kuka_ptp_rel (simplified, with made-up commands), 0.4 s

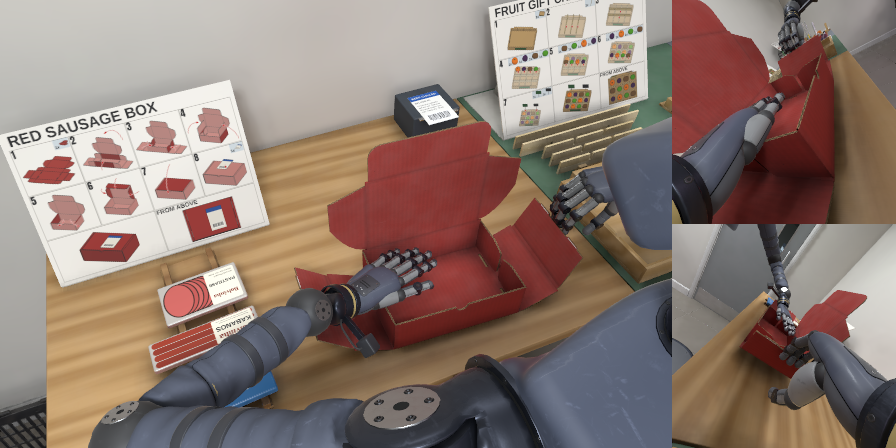R joints 54 77 -76 97 148 -61 -98, 419 -284 95, 2 43 -90, 5 90 43, 47, tips 15 15 125, 21 78 126, 4 76 124, -13 79 122, -27 81 109. L joints 49 52 -85 108 100 -16 -40, 434 55 6, 5 -42 -91, -38 83 -41, 29, tips 55 -104 74, 26 -144 97, 4 -153 102, -18 -145 97, -40 -123 85. Torso joints 702. Base. Camera -54 317 832, 65 -20 -74, -34 -94 -4

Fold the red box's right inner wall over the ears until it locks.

R: PTP_REL {A1 2.52, A2 -5.01, A3 0.24, A4 8.78, A5 -8.91, A6 9.51, A7 13.52}
R: GRIP(48.9)
L: PTP_REL {A1 0.12, A2 -0.03, A3 -0.12, A4 0.03, A5 -0.19, A6 0.05, A7 0.25}
L: GRIP(30.7)
L: SET_thumb({thumb_x 2.4, thumb_y 1.1, thumb_z 0.9})
L: SET_little({little_x 1.0, little_y 0.2, little_z 1.0})
